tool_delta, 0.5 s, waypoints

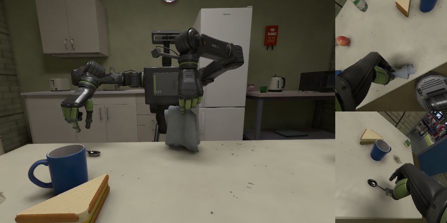R -295 140 501, 1 100 0, -24 0 -97, 14, tips 15 26 124, 15 68 125, 6 43 74, -10 40 66, -22 39 59. L 52 91 508, 1 88 48, 1 -48 88, 0, tips 10 -37 124, 17 -49 125, 7 -45 63, -10 -43 55, -22 -42 51. Camera 989, 0 18 98, 100 2 0

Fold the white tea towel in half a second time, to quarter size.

R500500500500500500501t500500500i500500500m500500500r500500500l501500500 L500500500500500500501t507483495i502515494m500500500r500500500l501501501
